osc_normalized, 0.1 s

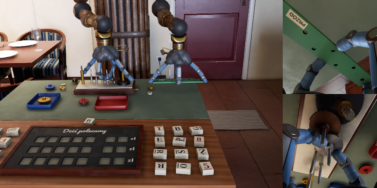R 502 -66 827, 0 0 -100, 88 -48 0, 21, tips 0 -20 162, 144 0 160, 0 20 163, -146 0 158. L 544 296 804, 0 0 -100, -100 8 0, 35, tips 0 30 163, 139 0 164, 0 -25 163, -137 0 164. Base. Camera 2003 87 1337, -93 1 -37, 3 100 -3

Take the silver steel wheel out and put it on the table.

[0.000, 0.000, 0.000, 0.000, 0.000, 0.000, 0.83, 0.000, 0.018, -0.002, -0.010, 0.000, 0.010, 0.000, -0.017, -0.001, 0.000, 0.000, 0.000, 0.000, 0.000, 0.000, 0.000, 0.000, 0.000, 0.79, 0.000, 0.000, 0.000, 0.000, 0.000, 0.000, 0.000, 0.000, 0.000, 0.000, 0.000, 0.000, 0.000, 0.000, 0.000]
